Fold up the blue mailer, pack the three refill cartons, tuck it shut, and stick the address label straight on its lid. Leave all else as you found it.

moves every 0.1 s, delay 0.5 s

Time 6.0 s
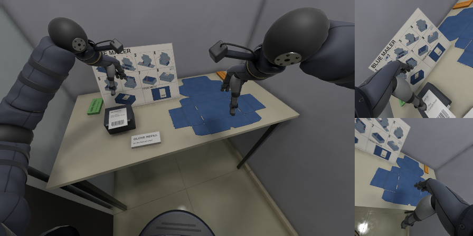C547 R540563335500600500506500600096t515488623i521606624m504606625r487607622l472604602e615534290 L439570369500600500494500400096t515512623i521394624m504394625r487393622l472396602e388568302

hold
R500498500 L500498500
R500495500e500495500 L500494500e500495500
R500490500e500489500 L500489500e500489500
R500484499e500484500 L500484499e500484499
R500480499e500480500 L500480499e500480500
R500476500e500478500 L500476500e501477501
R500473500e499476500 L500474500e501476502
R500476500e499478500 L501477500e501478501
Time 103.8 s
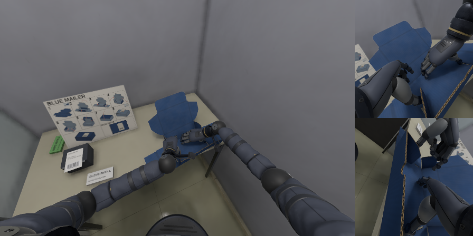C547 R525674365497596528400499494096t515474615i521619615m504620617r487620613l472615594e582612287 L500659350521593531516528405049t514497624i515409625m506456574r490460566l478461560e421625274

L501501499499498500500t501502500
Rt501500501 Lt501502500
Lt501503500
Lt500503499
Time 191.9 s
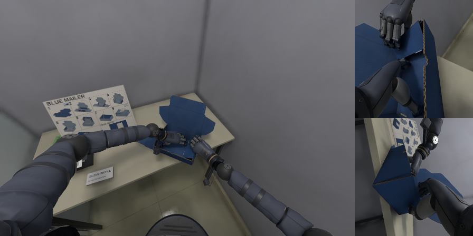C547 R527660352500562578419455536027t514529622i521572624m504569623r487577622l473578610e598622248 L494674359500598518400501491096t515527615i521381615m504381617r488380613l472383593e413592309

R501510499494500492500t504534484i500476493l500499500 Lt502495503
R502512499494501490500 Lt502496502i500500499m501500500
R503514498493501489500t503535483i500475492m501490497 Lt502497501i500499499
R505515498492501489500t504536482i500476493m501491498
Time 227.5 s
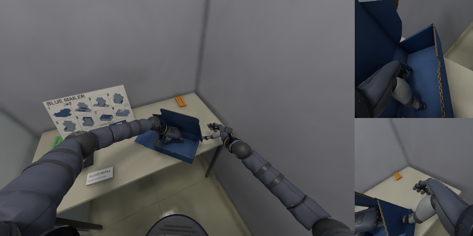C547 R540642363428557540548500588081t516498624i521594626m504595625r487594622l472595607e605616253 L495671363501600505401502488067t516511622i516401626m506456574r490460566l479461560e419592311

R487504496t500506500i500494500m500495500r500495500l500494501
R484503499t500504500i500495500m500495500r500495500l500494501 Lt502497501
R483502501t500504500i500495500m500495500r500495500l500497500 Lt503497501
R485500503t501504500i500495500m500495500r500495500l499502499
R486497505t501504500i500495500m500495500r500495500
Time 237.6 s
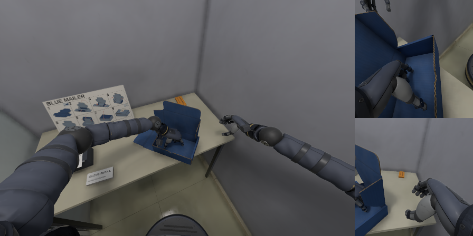C547 R559629359451584524503474597051t515514624i521580625m504580625r487580621l472582609e628584259 L495668355496600494401495484068t516512623i515401626m506456574r490460566l479461560e416587312

L500503499
hold
hold
hold
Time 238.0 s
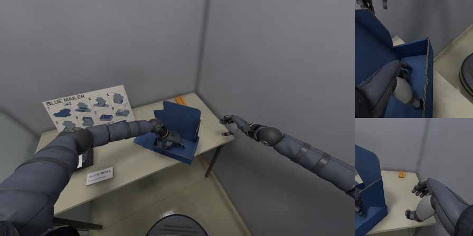C547 R559629359451584524503474597051t515514624i521580625m504580625r487580621l472582609e628584258 L495671351495599489402493482072t515512623i516395624m506456574r490460566l479461560e415588312

L502502499499497501500
L505502499499494501500i500501500
L510502499500490501500
L514503499500486501500e506493506
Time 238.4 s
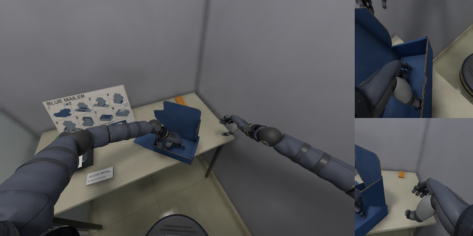C547 R559629359451584524503474597051t515514624i521580625m504580625r487580621l472582609e628585259 L495671351496599489402494482072t515512623i515394623m506456574r490460566l479461560e416589311

L516503499500484501500i499501500
L517503499499483501500i499503501
L517503499499482501500i499504501
L517503499500482501500i499505502
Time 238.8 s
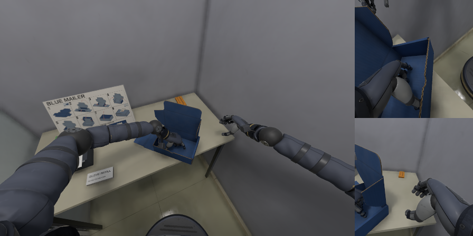C547 R559629359451584524503474597051t515514624i521580625m504580625r487580621l472582609e628585259 L497671351497599488403494476071t515512623i516395624m506456574r490460566l479461560e416588312

L517503499500482501500t502501500i499506502
L517503500499482501500i499506502
L517504501499482501500i499505501
L517504501499481502500t503501499e517514497
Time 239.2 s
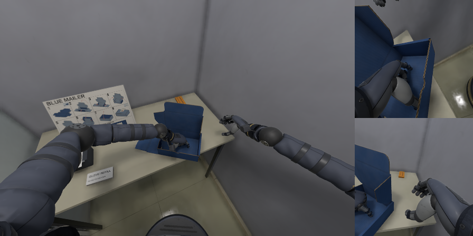C547 R559629359451584524503474597051t515514624i521580625m504580625r487580621l472582609e628585259 L504671350500599488412494454071t514512623i516396624m506456574r490460566l479461560e418586314

L517505501499481502500i499500499e519513497
L516505502499481501500t504501499
L515505502499482501500t505500500i499498499
L514505502499484501500t506497501
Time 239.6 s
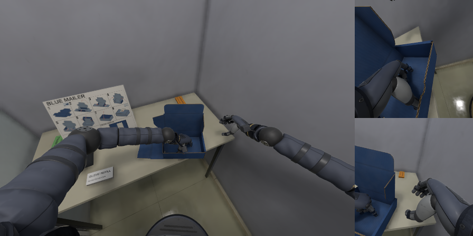C547 R559629359451584524503474597051t515514624i521580625m504580625r487580621l472582609e628585259 L512670350503599488426494432068t514512623i516402626m506456574r490460566l479461560e422589314

L511505502499487501500t505496502
L507505501499491501500t503497501i499499500
L503505500i499500500
L500504500498498501500t501500499
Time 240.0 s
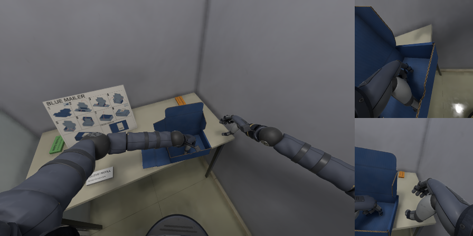C547 R559629359451584524503474597051t515514624i521580625m504580625r487580621l472582609e628584259 L519670351506599490447495415066t514512622i516405626m506456574r490460566l479461560e429595312

hold
Li500501501
hold
L499505500i500502500
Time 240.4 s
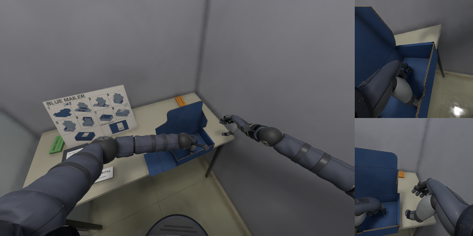C547 R559629359451584524503474597051t515514624i521580625m504580625r487580621l472582609e628585259 L524670352508599491461495408062t517507624i515404626m506456574r490460566l479461560e435599311

Lt500501500i500501500
Li500500499
hold
Lt499503500
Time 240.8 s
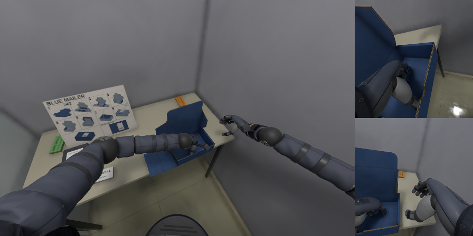C547 R559629359451584524503474597051t515514624i521580625m504580625r487580621l472582609e628584259 L524670352508599491461495408062t517507623i515404626m506456574r490460566l479460560e436599310

Lt498504500i500500501
L500505501498498501500i500501501
L501505503498497502500i500502501
L502506505498495502500t501502499
L502507507498492501500t502501499i500499500
L502507508498491501500t502500499i500496499
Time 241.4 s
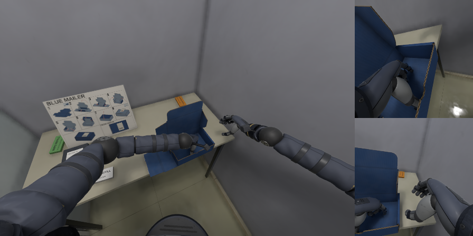C547 R559629359451584524503474597051t515514624i521580625m504580625r487580621l472582609e628584259 L524670352508599491462495408063t516508623i515404625m506456574r490460566l479461560e436599310

L502507508498492501500t503499500i500495499
L501507506498494501500t503498501i499494499
L500507504498496501500t504499501i499494499
L499507502498497501500
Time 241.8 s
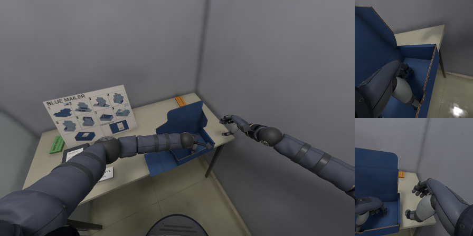C547 R559629359451584524503474597051t515514624i521580625m504580625r487580621l472582609e628585259 L525670354508599491467495406063t514511623i516409627m506456574r490460566l479460560e438599311

Li499495499
Li499496499
Li499497499
hold
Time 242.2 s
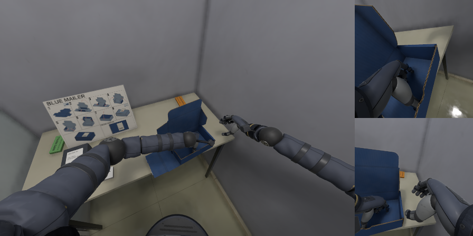C547 R559629359451584524503474597051t515514624i521580625m504580625r487580621l472582609e628585259 L527670356510599492475495403062t514508623i516407627m506456574r490460566l479460560e442600310

Li500497499
Lt503502500
Li499497499
Lt503502499
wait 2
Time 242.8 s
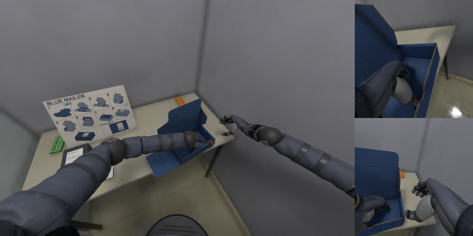C547 R559629359451584524503474597051t515514624i521580625m504580625r487580621l472582609e628585259 L527670357510599492477495403063t516506624i516402626m506456574r490460566l479460560e442600310

R500501501e498506497
Re495514495 Li500499500
Re493518493
Re492519493
R500501501e491520493
Re489521493 Li499499499
Re491516494
hold
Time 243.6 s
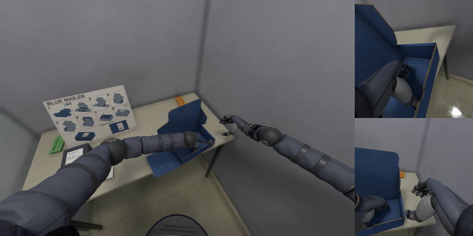C547 R559629359451584524503474597051t515514624i521580625m504580625r487580621l472582609e627587258 L527670357510599492477495403062t516506623i515401625m506456574r490460566l479460560e442600310

hold
Li499500500
Li499501500
Rt500498500i500503500m500501500 Li499502501
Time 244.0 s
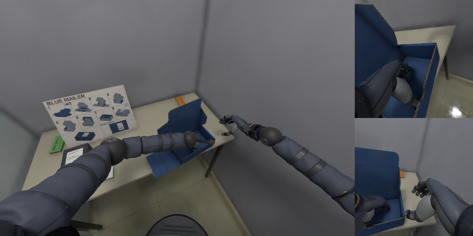C547 R559629359451584524503474597051t515514624i521580625m504580625r487580621l472582609e623596255 L527670357510599492477495403062t516506623i516401626m506456574r490460566l479460560e442600310

Rt500485501i500517498m500510500r500504500l500501500
Rt499469496i500532492m500525496r500519498l499511497 Li500503501
Rt499459487i500540486m500542488r500533493l499523491
Rt499465483i500529487m500540484r500541486l498533482
Rt499479486i500520488l499528482
Rt501491492m500511492l499519484
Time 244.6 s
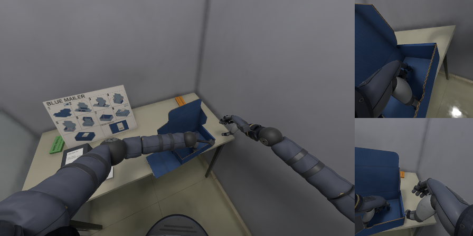C547 R559629359451584524503474597052t515514624i521581625m504580625r487580621l472582609e622598254 L527671357510599492477495403063t516506623i515401625m506456574r490460566l479461560e442600310

Rt501497496r500508494l499510490 Li499503501
Rl499505494
Rt501502501i500499501m500499501r500499501l500501500 Lt501498502i499505501
Rt500509508i500490509m500490509r500495505l502496505 L499504499t500489501i499511499
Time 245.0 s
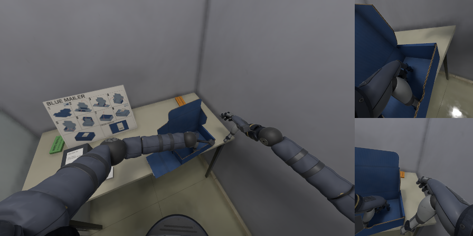C547 R559629359451584524503474597096t514473615i521621614m504619616r487612615l471604601e622598254 L527671357510599493477495403063t516507623i516402626m506456574r490460566l479461560e442600310

Rt500507507i500498502m500499501 L498502499t500484494i500510496
Rt500499499i500499501m500499501r500498502l501499502 L498497499t499488493i500511494
R500500500500499500500t500501500i500495503m500496503r500495504l501495505 L499491500t499490486i501512484e498493505
R499500500501497499500t500501501i500494504m500495504l501496504 L500479501t500492494i500506496e496488508
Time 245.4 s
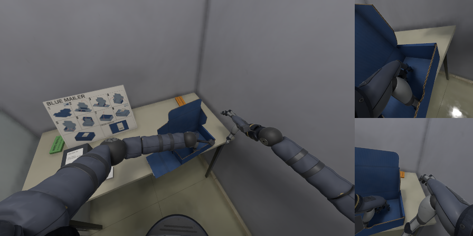C547 R559629359451584524503474597096t515464607i521630607m504630608r487630605l469625584e622598254 L527671357510599493477495403063t516507623i516402626m506456574r490460566l479460560e442600310

R499502500502493496500i500495504m500495504 L499469500t499501500i500499499e493486509
R497503500503487493500t500502502i500498502m500497502 L498462498t500498495i500501494e491485509
R496505500504481491500t500502501 L496459497501500500500t499497495i500502497e488484508
R495505500506478489500t500505503i500496502m500498501 L488465491503500501500t500499496i500499499e481487505
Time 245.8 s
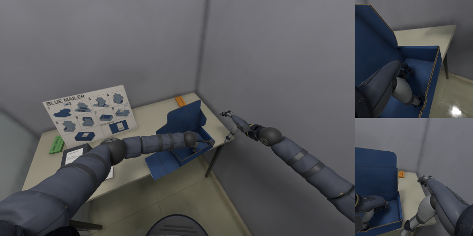C547 R559630359451584524503474597096t515470613i521626611m504627611r487625610l471621588e622598254 L526670356509599491477494403042t516492620i515413623m506456574r490460566l479460560e442600310

R495505500506476488500t500499499i500499500m500500501e499493514 L479474484504500501500t499500500i500501500
R494506499506475488500t500499500 L470483477506500501500t500498500i500505497m500500498r500500499l500500499
R493506499506475488500t500499500i500502499m500501500 L464490472508500501500t500499497i500503494m500501500r500500501l500501500
R494506499506475488500 L461494469509500501500t500498499i500501500m500500499r500500499
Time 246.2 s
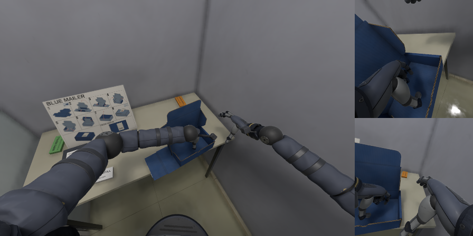C547 R558630359453586521491472596096t515472614i521620615m504621616r487621613l472616594e623594256 L526658356509599491478493403036t515488615i515418616m506456574r490460566l479460560e439594313

R494505499506475488500t500501500 L461494469508500500500t500502500i500497500m500500501r500500501
R494506499507476487500 L461494469508501500500t500501499i500499499e460499483
R494507499507476487500 L461495470509501501500t501501499e462497482
R494506499506475488500 L462495471508500501500e465498480
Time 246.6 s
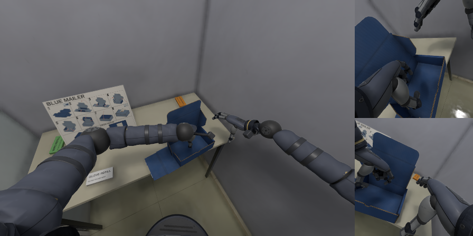C547 R556633358462592513454469583096t515473614i521618616m504620617r487621613l472616594e623591263 L517645350508600498478500403032t515486610i515421612m506456574r490460566l479460559e427591314

R495506500506475488500 L464495472507500501500e468498478
R494507499506476488500 L472496478506500501500e475498481
R493507498505477488500 L481497485504500501500e483498487
R487507498504480489500 L490499492502500501500
